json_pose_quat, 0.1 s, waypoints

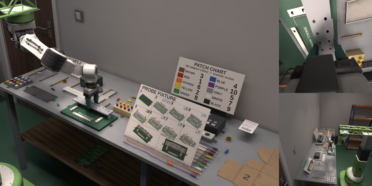R 522 -310 68, 0 0 -100, 100 0 0, 54. Base. Camera -669 -1487 1079, 72 50 -49, 58 -81 3
{"arm": {"position": [0.522, -0.310, 0.068], "rotation": [0.001, 0.708, 0.706, 0.001], "gripper": 0.054}, "base": [0.000, 0.000, 0.000]}

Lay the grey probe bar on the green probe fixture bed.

{"arm": {"position": [0.522, -0.310, 0.065], "rotation": [0.002, 0.707, 0.707, 0.001], "gripper": 0.042}}
